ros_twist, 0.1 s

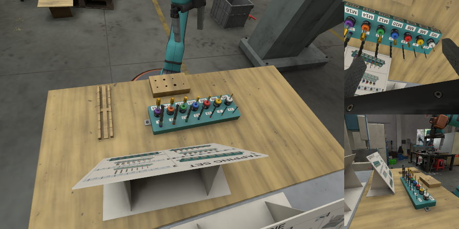R 296 -101 306, 24 9 -97, -34 94 0, 110. Camera 751 -438 627, -46 33 -83, 45 89 11

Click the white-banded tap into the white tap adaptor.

twist: {linear: {x: -0.005, y: -0.004, z: 0.005}, angular: {x: 0.00, y: 0.00, z: 0.00}}
gripper: {position: 0.110}
